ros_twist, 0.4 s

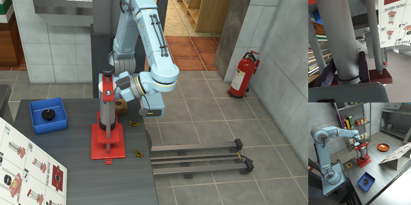R 505 -82 228, -1 -88 -47, 100 -1 0, 49. Camera 1186 -103 804, -74 19 -65, 16 98 11

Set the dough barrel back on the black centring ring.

twist: {linear: {x: 0.000, y: 0.001, z: -0.022}, angular: {x: 0.00, y: 0.00, z: 0.00}}
gripper: {position: 0.040}
